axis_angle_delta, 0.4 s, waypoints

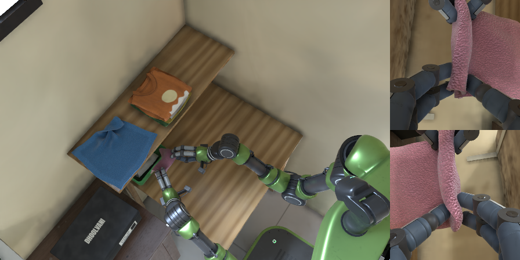R 666 -21 1005, 84 54 -12, 14 0 99, 7, tips 0 -13 145, 12 10 148, -12 12 147. L 666 71 1005, 84 -53 -12, -14 0 -99, 6, tips 0 16 145, 12 -8 148, -12 -6 148. Base. Camera 194 399 2493, 28 -34 -90, -81 -58 -4

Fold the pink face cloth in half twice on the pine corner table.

right position: 6.8 -0.6 -0.9; rotation: 0.02 -1.00 -0.03 5.6; gripper: 0.0; thumb: 0.0 1.5 -0.6; index: 0.0 -1.4 -0.6; middle: 0.0 -1.1 -0.5
left position: 6.8 -0.4 -0.9; rotation: 0.01 -1.00 -0.02 5.8; gripper: 0.0; thumb: 0.0 -1.3 -0.5; index: 0.0 1.3 -0.6; middle: 0.0 1.3 -0.6
base: 0.0 0.0 0.0
